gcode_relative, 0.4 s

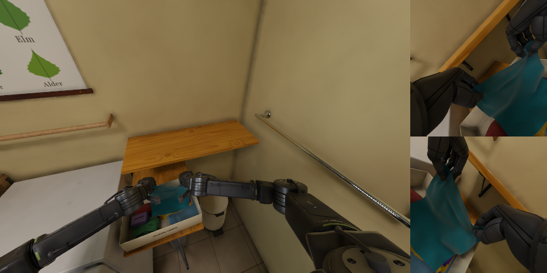R 559 -72 161, 23 7 -97, 94 25 24, 0, tips 13 40 102, 18 47 105, 3 46 104, -11 42 102, -24 44 92. L 568 68 180, 22 -6 -97, -94 25 -23, 0, tips 13 -42 101, 17 -49 105, 4 -46 104, -11 -44 102, -23 -45 92. Base. Head -20 35. Camera 137 -30 751, 76 -28 -58, -34 -94 0

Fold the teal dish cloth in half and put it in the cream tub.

T1 G91 G1 X28.0 Y0.5 Z-22.9 A0.0 B0.2 C0.0 S0.0
T2 G91 G1 X25.4 Y0.2 Z-26.0
